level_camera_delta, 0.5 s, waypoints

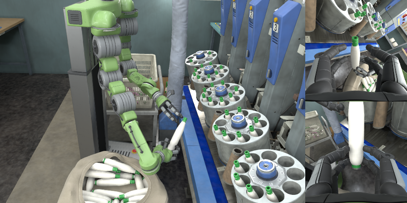R 124 852 995, 44 35 83, 86 11 -50, 29, tips 19 -22 146, 18 23 146, -18 21 146, -18 -21 146. L 154 733 1102, 62 35 -71, -40 -63 -66, 46, tips 19 31 146, 18 -31 147, -18 -31 147, -18 31 147. Base. Camera 1566, 2 50 87, 100 -3 0

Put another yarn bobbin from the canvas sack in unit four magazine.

R500501500500501500486t500519493i500474490m500474489r500525490 L528516474499500503470t500485499i500518498m500518498r500483498 B500500500
